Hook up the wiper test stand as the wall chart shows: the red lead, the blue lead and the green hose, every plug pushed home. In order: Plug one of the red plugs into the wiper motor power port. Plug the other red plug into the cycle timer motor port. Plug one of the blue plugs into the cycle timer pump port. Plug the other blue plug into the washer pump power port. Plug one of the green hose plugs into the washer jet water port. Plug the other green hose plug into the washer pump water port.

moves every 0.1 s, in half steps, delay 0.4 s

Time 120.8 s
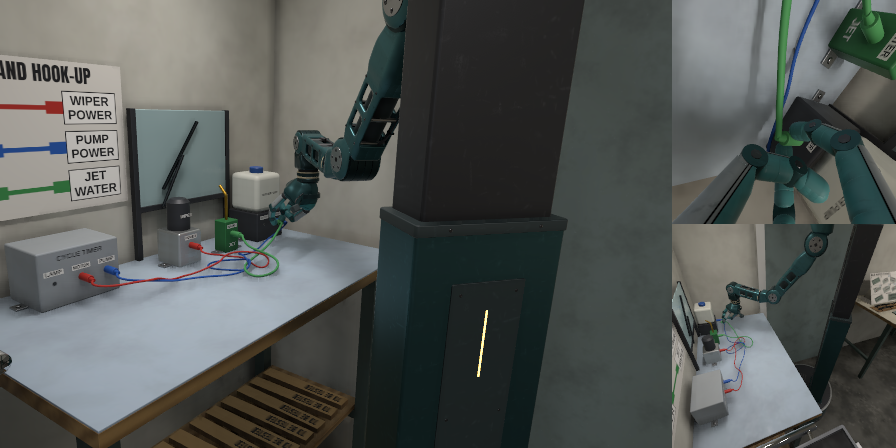C514 R464581575448579531433439542022t500529605i513508652m488507651e512526505

R490500505
R490500505
hold
hold
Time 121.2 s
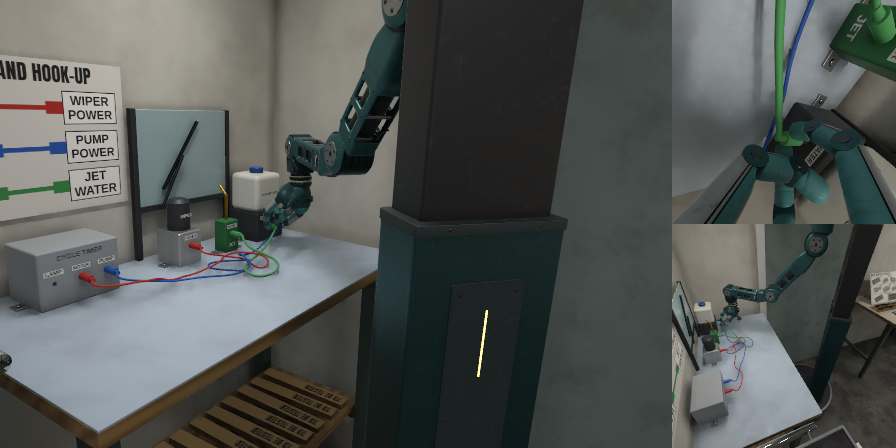C514 R460583576449580531432440543022t500530605i513508652m488507651e509523508

R496500502
hold
hold
hold
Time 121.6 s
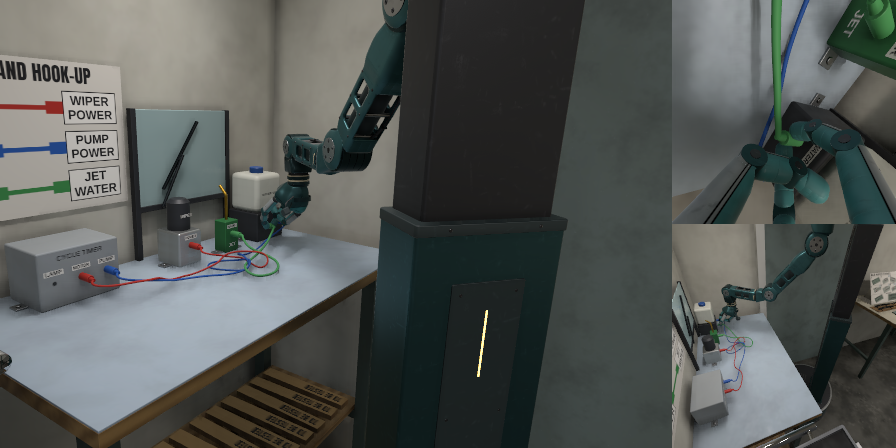C514 R459583577449580531432441543022t500530605i514508652m488507650e508522509

hold
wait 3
R498498508
R499498512
R499498512
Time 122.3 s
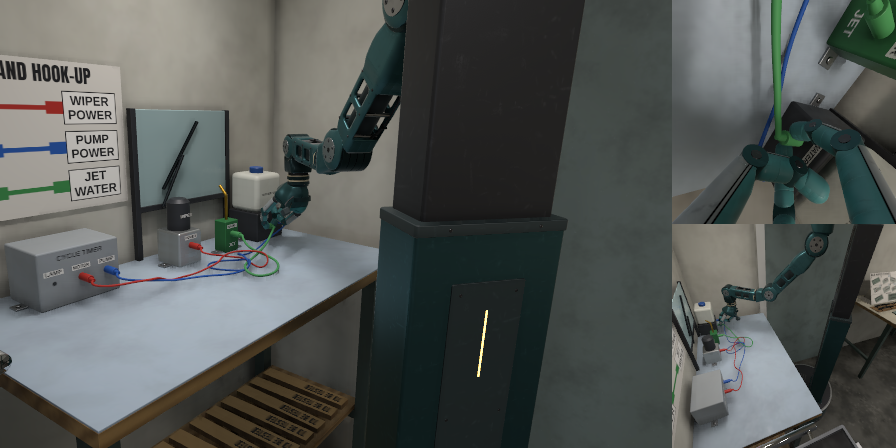C514 R459583577449580531432441543022t500530605i514508652m488507650e508522509

R497498510
hold
hold
hold
hold
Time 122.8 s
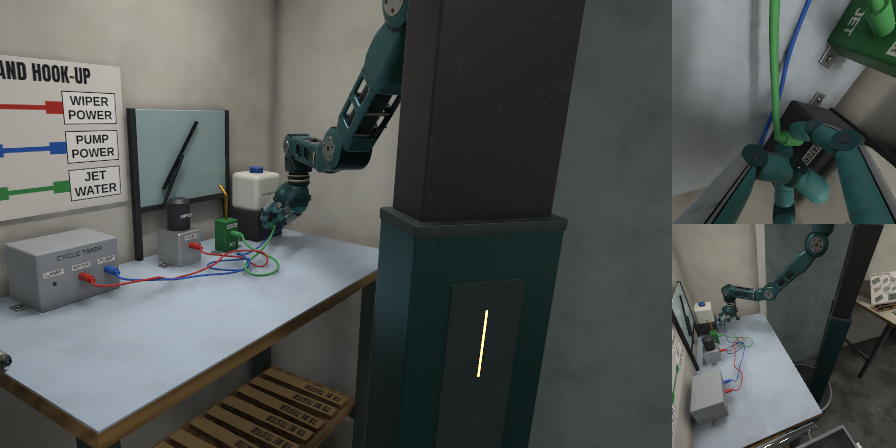C514 R459583577449581531432441543022t500529605i514508651m489506650e507521510

hold
hold
hold
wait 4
R497498512
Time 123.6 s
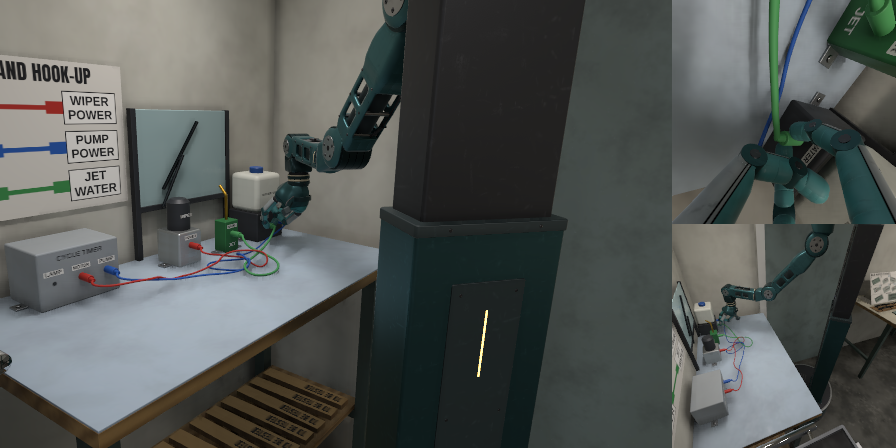C514 R459583577449581531432441543022t500530605i513508651m489506650e507521510

R499498514
R499498514
hold
Rt500500501
hold
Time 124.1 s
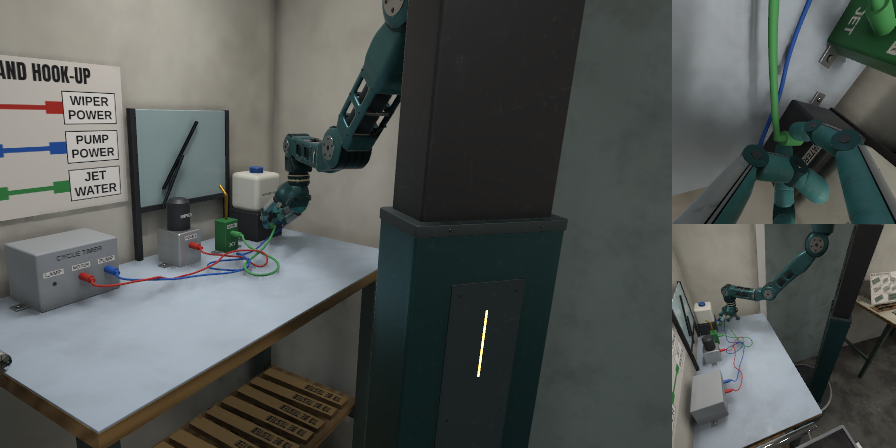C514 R459583578449581530432441543022t500530605i513508651m489507650e507521510

Rt500500502
hold
hold
hold
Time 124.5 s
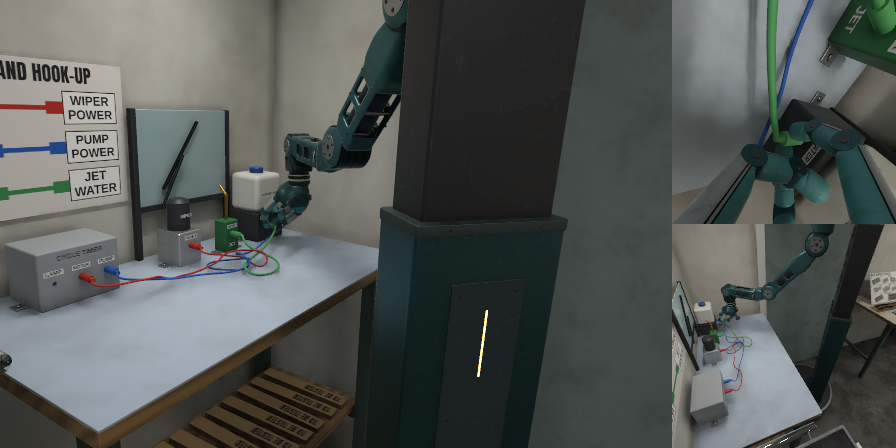C514 R459583578449581530431441542022t500530605i513508651m489507650e507520510

hold
R493500516
R489500517
R489498517
hold
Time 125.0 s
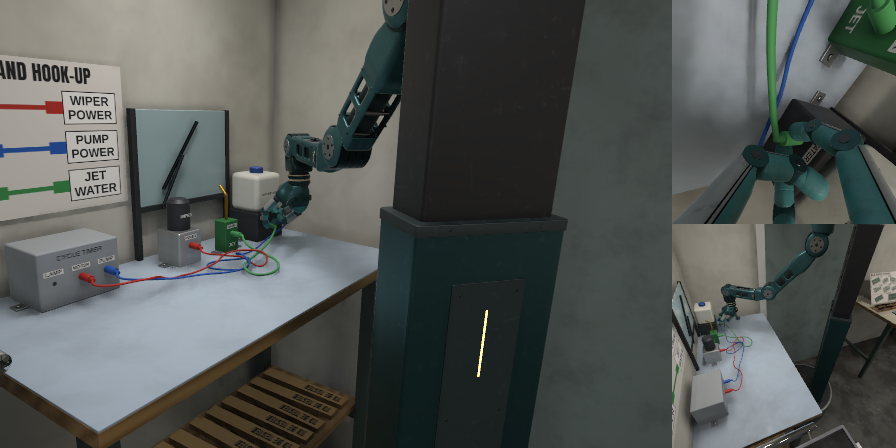C514 R459583578449581530431441542022t500530607i513508651m489507650e507520510

hold
hold
R487496517
R483496519
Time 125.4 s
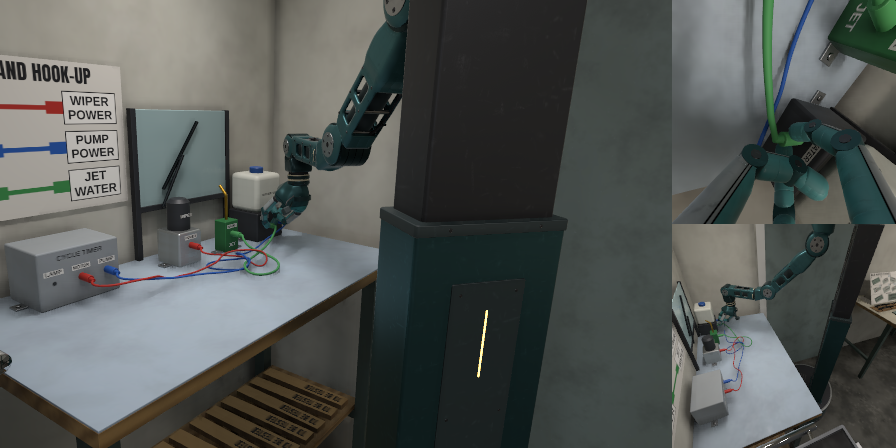C514 R459583578449581530431441543022t500530607i513507651m488507650e507519511

R481496521
R479496521
R481498519
hold
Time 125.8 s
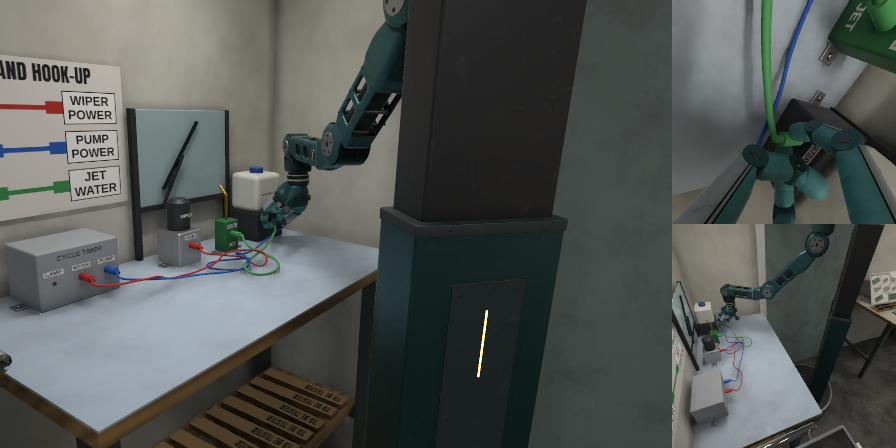C514 R459583579449581530431441543022t500530607i513507650m488507650e506519512

hold
R491498510500500500500
R498502502
R498502502
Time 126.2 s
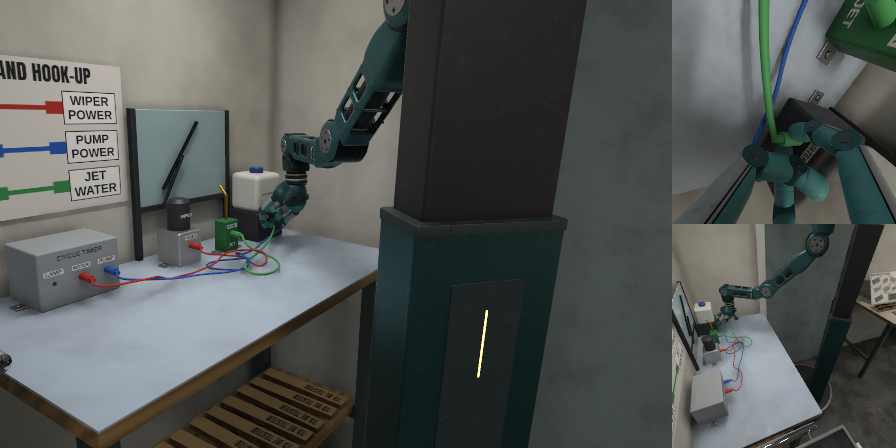C514 R458583579450581530431442543022t500530607i513507650m489507650e505518513

R498502502
hold
hold
Rt500499497i501501498m499501498
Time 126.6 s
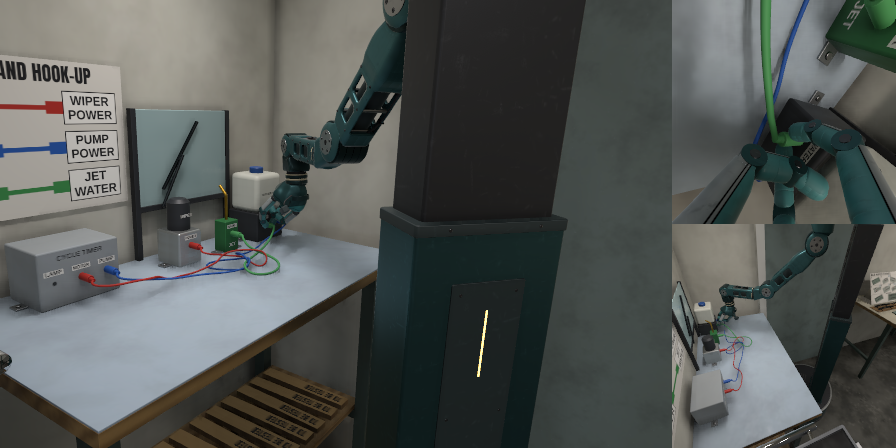C514 R458583579450581530431442543022t500530607i513507650m488507650e506518512

Ri508505499m492505499
hold
Ri508505498m492505498
Rt500500501i504502501m495503501
Rt500501502i500500503m499501503
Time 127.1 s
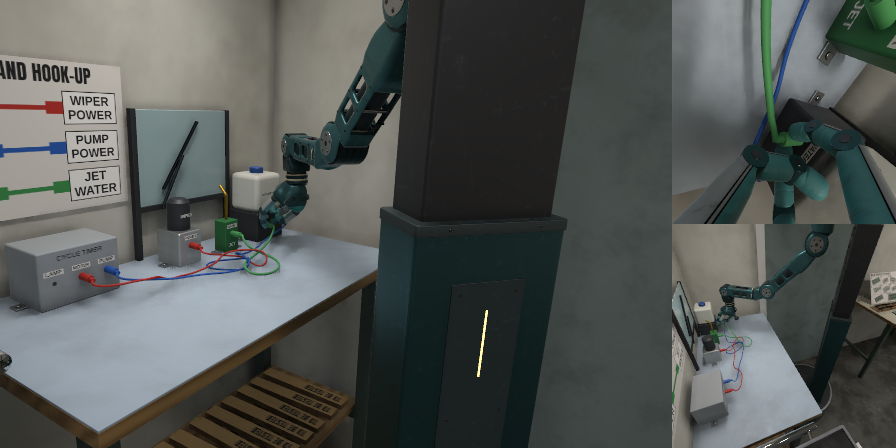C514 R458583579450581530431442543023t500529606i513508650m488507650e506519512

Rt500501502i497498503m502499503
Ri497498502m503498502
hold
hold
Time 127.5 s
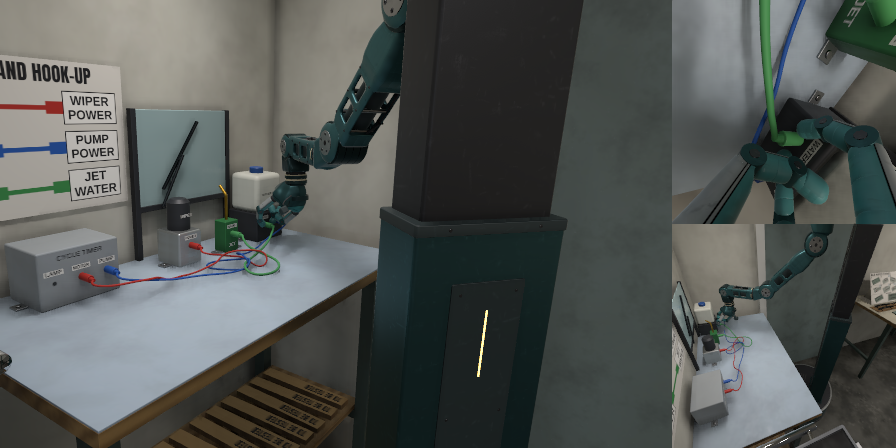C514 R457584579450581530431441543035t500529604i521512648m479512648e506518512

hold
R502484498
R508466494
R521454489
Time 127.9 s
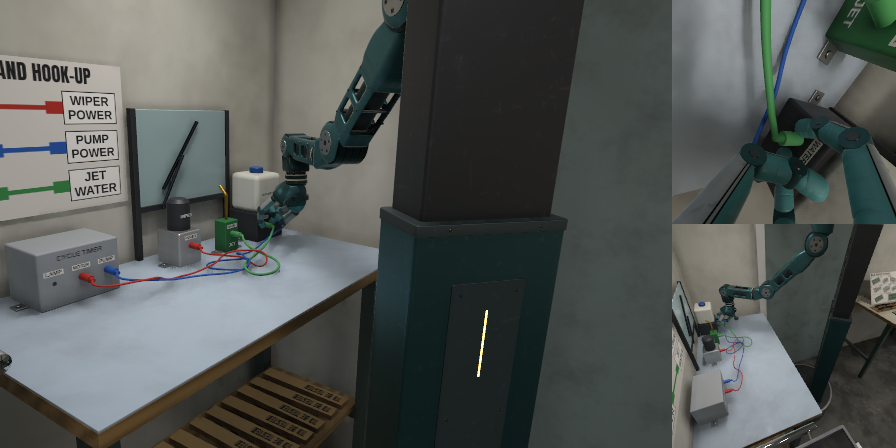C514 R457584579450581530431442543033t500530606i519511652m481511652e506518512

R535450482502500502500
R545458474504498504500
R548470473504498506500
R541488476504498506500
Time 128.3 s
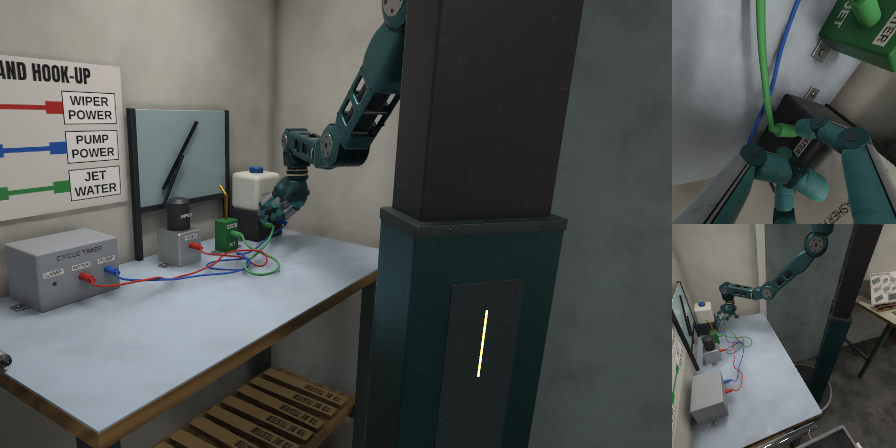C514 R459579578450581530431442543032t500530606i519511652m481511652e506519511

R531500484506498506500
R515504491
R504502498
hold
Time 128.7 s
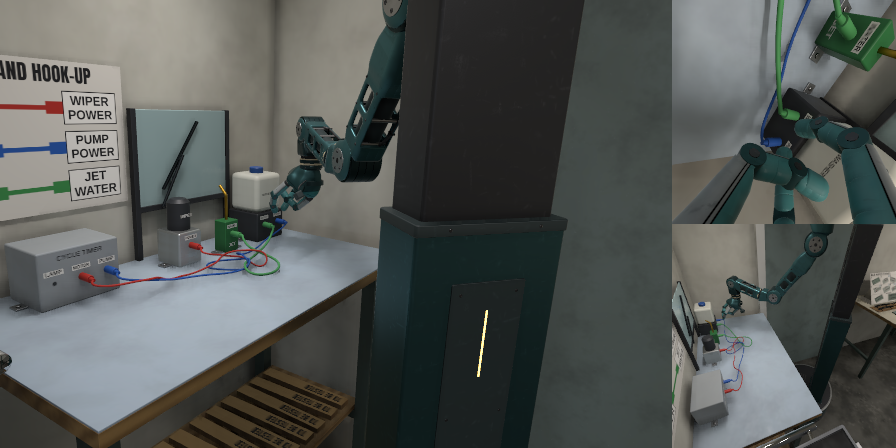C514 R468571573447579532433438541032t500530606i519511652m481511652e513527504

hold
R513502485504500502500t500487522i497498500m503498500
R528502465508500504500t500453544i502501501m498501501
R547498440512500505500t500451539i507504500m493504500
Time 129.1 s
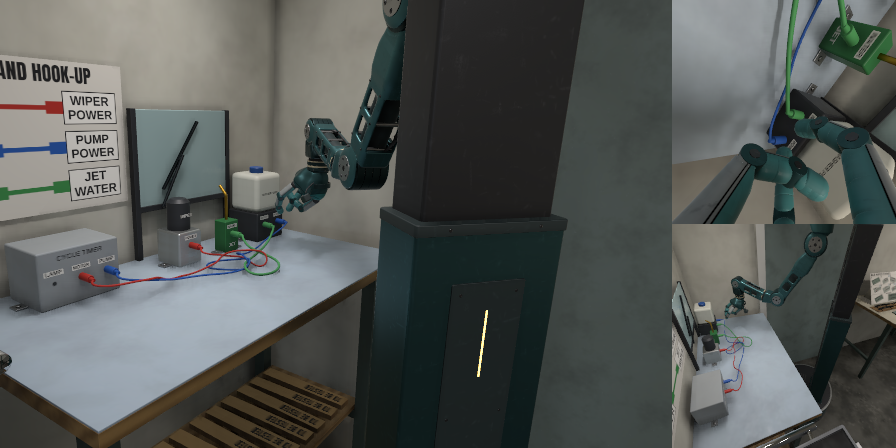C514 R470571571445577533434436539032t500530606i519511652m481511652e516530500

R560490421516500507500t500453523i513507500m487507500
R563482411518500507500t500467508i515509500m485509500
R555476415518500507500t500473503i516509500m484510500
R540478436512500505500
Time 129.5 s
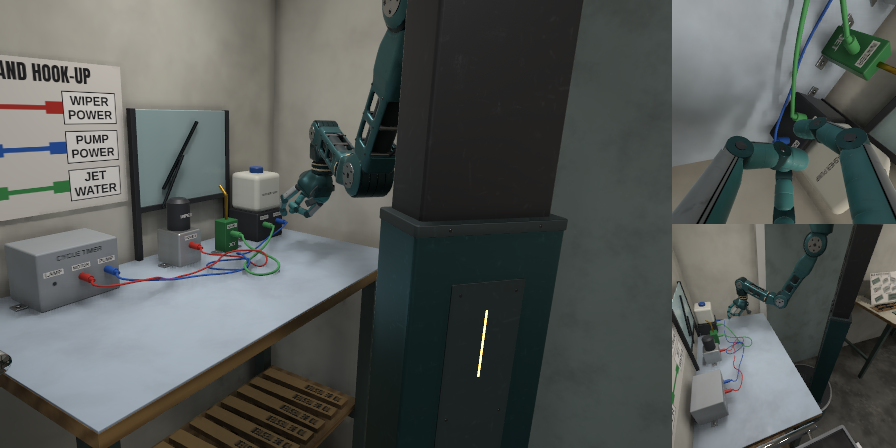C514 R474571567444575536435433536015t500504639i519511652m482511652e519533496

R524484459508500502500t500491500i507504500
R511492481
hold
hold
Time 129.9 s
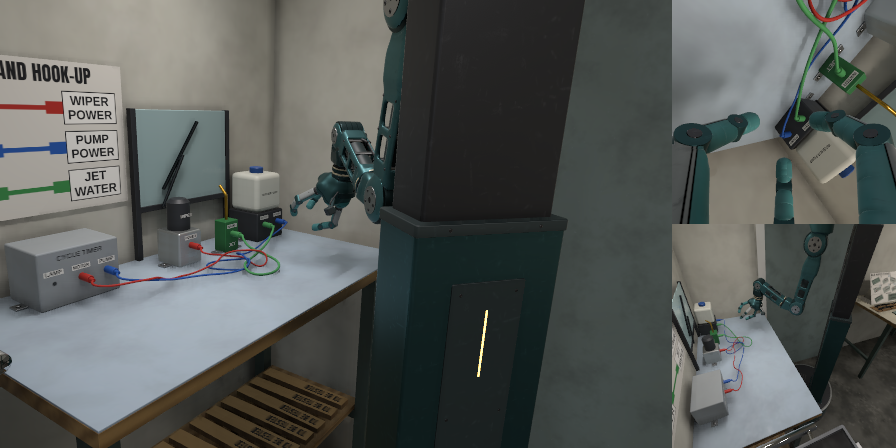C514 R486567549441567545438427528065t500459653i535520653m465520653e529541473

hold
hold
hold
hold
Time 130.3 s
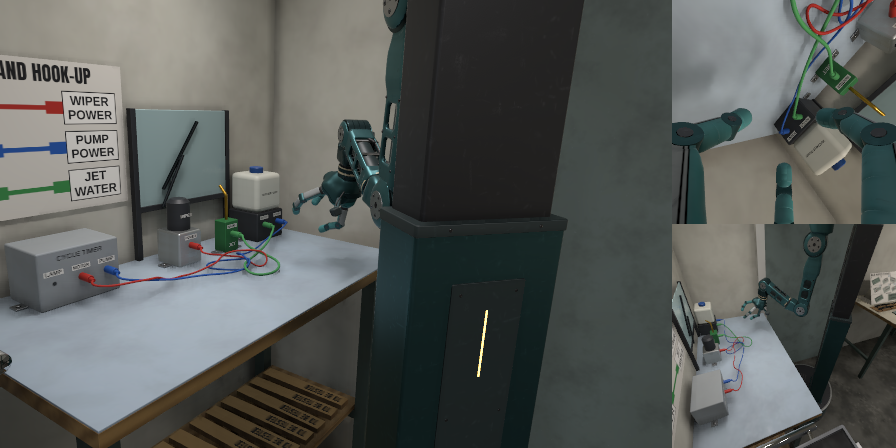C514 R488565545440566546438426526075t500454652i540523653m460523652e532542466

hold
hold
hold
hold
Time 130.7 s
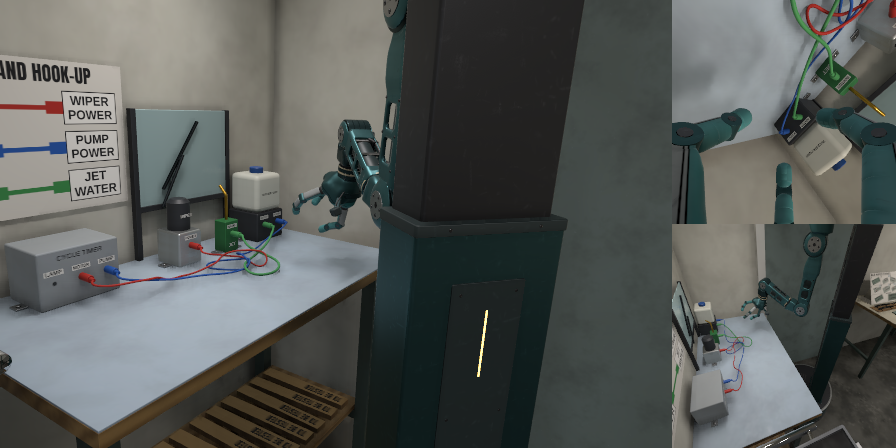C514 R488565545440566546438426526075t500454652i540523653m460523652e532542467

hold
hold
hold
hold
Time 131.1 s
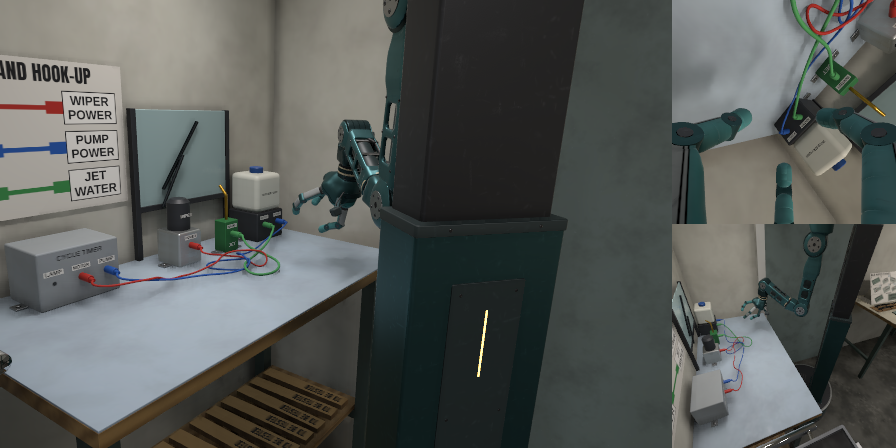C514 R488565545440566546438426526075t500454652i540523653m460523652e532542467

done
